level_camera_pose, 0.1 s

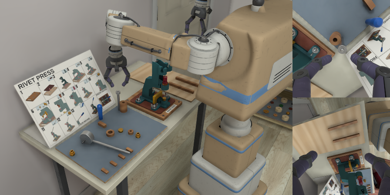R 240 567 1401, -15 98 -10, 56 0 -83, 89, tips 0 -53 146, 0 53 146. L -131 694 1141, 0 100 3, -99 1 -16, 35, tips 0 26 146, 0 -25 147. Base. Camera 853, 0 56 83, 100 0 0
R560642600485598490556500417089t500500500i500500500 L467674535500600503401501484035t500500500i500500500 B500500500

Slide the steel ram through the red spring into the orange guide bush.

R560642600485598490556500417090 L467675535500600500401500485035
